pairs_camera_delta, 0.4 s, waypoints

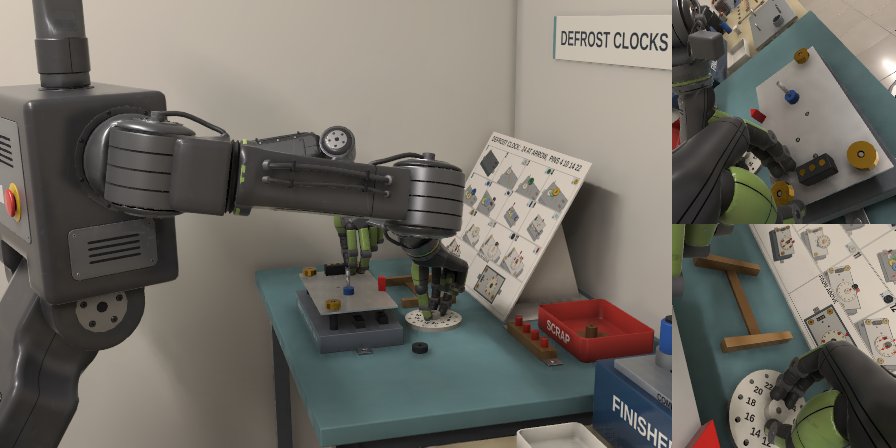R 165 146 1434, 3 97 25, 60 -22 77, 16, tips 15 30 124, 23 61 125, 6 62 126, -10 43 56, -22 42 51. L 29 71 1515, 3 97 24, -32 -22 92, 29, tips 15 -26 124, 23 -68 125, 6 -70 125, -10 -40 66, -22 -39 59. Base. Camera 514, -3 -97 -24

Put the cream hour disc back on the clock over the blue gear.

R: position x=+0 y=+0 z=+0 rotation rx=+0.1 ry=+0.0 rz=+0.0 grip=-15 thumb thumb_x=+0 thumb_y=+11 thumb_z=-3 index index_x=-1 index_y=-5 index_z=-2 middle middle_x=+0 middle_y=-7 middle_z=-2 ring ring_x=+0 ring_y=+0 ring_z=+0 little little_x=+1 little_y=-1 little_z=+0 | L: position x=+11 y=+0 z=+3 rotation rx=-1.2 ry=-26.2 rz=-6.7 grip=+1 thumb thumb_x=+0 thumb_y=+2 thumb_z=+0 index index_x=+0 index_y=-1 index_z=+0 middle middle_x=+0 middle_y=+1 middle_z=+0 ring ring_x=+0 ring_y=+0 ring_z=+1 little little_x=+0 little_y=+0 little_z=+1 | base forward=+0 left=+0 turn_left=+0.0
